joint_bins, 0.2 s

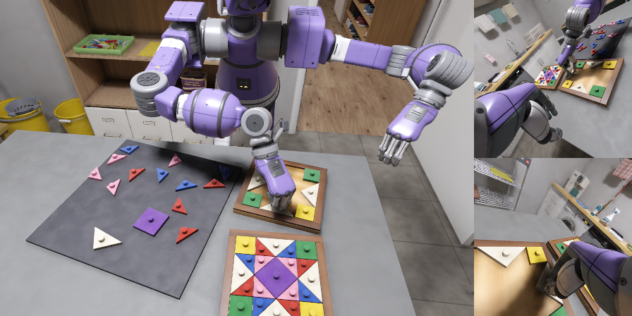R joints 115 8 -90 89 54 -64 54, 547 141 40, 2 0 -100, 83 56 2, 5, tips 15 31 125, 16 59 127, 7 44 66, -10 41 59. L joints 31 82 20 102 104 -78 -29, 446 404 151, 0 0 -100, -76 65 0, 25, tips 15 -27 124, 21 -67 125, 4 -67 125, -12 -67 122. Torso joints 366. Base. Camera 1040 86 638, -74 -8 -67, -11 99 1

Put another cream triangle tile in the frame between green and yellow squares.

128 128 128 128 128 128 128 27 128 125 128 128 132 128 128 128 128 128 128 129 128 128 128 128 128 128 128 65 128 128 128 128 128 128 128 128 128 128 128 128 128 128 128 128
